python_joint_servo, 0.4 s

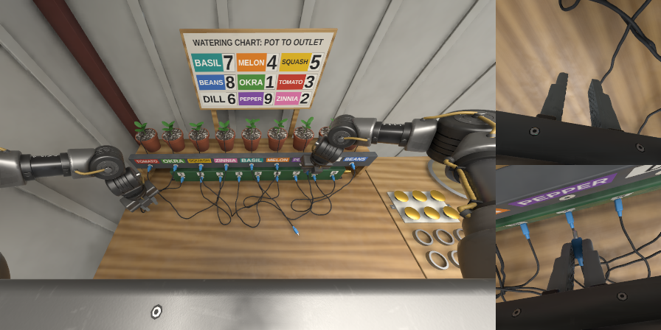R joints 85 37 -108 98 -61 -22 -31, 568 -271 177, 29 0 -96, -1 -100 0, 12. L joints 82 56 -116 111 -62 -21 13, 420 406 132, 7 8 -99, 77 -64 0, 27. Torso joints 912. Base. Head 0 52. Camera 125 0 780, 62 0 -79, 0 -100 0
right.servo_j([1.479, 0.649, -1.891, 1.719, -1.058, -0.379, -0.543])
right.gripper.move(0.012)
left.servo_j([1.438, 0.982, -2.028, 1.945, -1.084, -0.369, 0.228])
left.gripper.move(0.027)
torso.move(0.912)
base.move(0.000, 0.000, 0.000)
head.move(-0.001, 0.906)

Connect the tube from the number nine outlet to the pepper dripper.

right.servo_j([1.421, 0.625, -1.900, 1.624, -0.945, -0.434, -0.655])
right.gripper.move(0.000)
